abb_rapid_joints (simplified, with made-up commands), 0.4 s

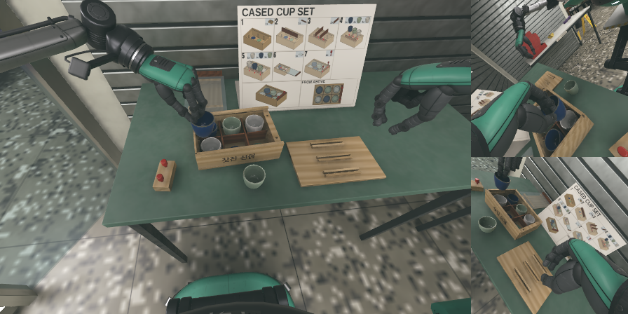R joints 90 109 -69 134 100 -60 2, 381 -330 1003, 0 0 -100, 91 42 0, 13, tips 15 33 124, 24 61 125, 6 61 126, -10 40 66, -21 39 59. L joints 97 41 -91 83 139 -71 -76, 491 50 951, -10 -24 -96, 31 91 -26, 0, tips 16 -41 124, 24 -54 125, 7 -54 125, -9 -41 61, -19 -36 57. Torso joints 217. Base. Camera 147 -8 1257, 58 -8 -81, -10 -99 2
T_ROB_R: MoveAbsJ [90.4,108.8,-69.5,134.0,99.8,-60.0,1.7], v10, fine, tool0;
T_ROB_R: g_MoveTo 12.6;
T_ROB_R: Set_thumb [15.0,32.9,124.2];
T_ROB_R: Set_index [23.6,60.5,125.1];
T_ROB_R: Set_middle [6.3,60.6,125.7];
T_ROB_R: Set_ring [-9.6,40.3,65.8];
T_ROB_R: Set_little [-21.4,39.3,59.2];
T_ROB_L: MoveAbsJ [97.1,40.6,-90.8,83.2,139.3,-70.6,-76.4], v10, fine, tool0;
T_ROB_L: g_MoveTo 0.0;
T_ROB_L: Set_thumb [16.0,-40.7,123.5];
T_ROB_L: Set_index [23.7,-53.5,124.7];
T_ROB_L: Set_middle [6.8,-53.9,124.9];
T_ROB_L: Set_ring [-9.4,-40.6,60.7];
T_ROB_L: Set_little [-19.2,-36.3,57.1];
Set_torso [217.0];
Set_base [0.0,0.0,0.0];

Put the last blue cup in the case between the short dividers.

T_ROB_R: MoveAbsJ [90.2,108.8,-69.8,134.0,99.7,-59.8,1.6], v10, fine, tool0;
T_ROB_R: Set_thumb [15.2,33.3,124.2];
T_ROB_R: Set_ring [-9.6,40.2,65.5];
T_ROB_R: Set_little [-21.1,38.7,58.4];
T_ROB_L: MoveAbsJ [95.7,19.5,-90.8,61.3,140.8,-84.1,-89.1], v300, fine, tool0;
T_ROB_L: Set_thumb [17.2,-58.4,115.8];
T_ROB_L: Set_index [21.6,-46.5,121.6];
T_ROB_L: Set_middle [5.7,-43.6,120.0];
T_ROB_L: Set_ring [-9.5,-40.6,60.9];
T_ROB_L: Set_little [-18.5,-36.4,57.6];
Set_torso [218.5];
Set_base [0.0,0.1,0.0];
